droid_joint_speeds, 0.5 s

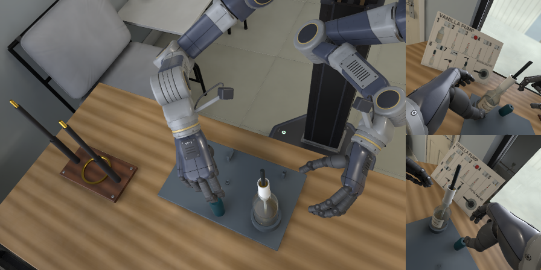R joints 41 62 -56 94 65 -77 5, 552 -119 181, 3 19 -98, 82 55 13, 42, tips 15 18 124, 23 76 125, 6 76 125, -10 40 66, -21 39 60. L joints -86 57 105 128 5 -67 2, 479 70 162, 46 -73 -50, -85 -53 0, 76, tips 15 -1 124, 21 -92 126, 4 -93 125, -12 -93 122, -28 -94 108. Torso joints 551. Base. Camera 773 108 842, -40 -39 -83, -46 87 -19

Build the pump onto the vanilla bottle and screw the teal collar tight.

[-0.05, -0.01, -0.18, -0.32, 0.10, 0.03, -0.72, 0.54, 0.000, 0.000, 0.000, 0.000, 0.000, 0.000, 0.000, 0.000, 0.000, 0.000, 0.000, 0.000, 0.000, 0.000, 0.000, -0.01, 0.00, 0.01, 0.00, 0.00, 0.00, 0.00, 0.21, 0.000, 0.000, 0.000, 0.000, 0.000, 0.000, 0.000, 0.000, 0.000, 0.000, 0.000, 0.000, 0.000, 0.000, 0.000, 0.001, 0.000, 0.000, 0.000]
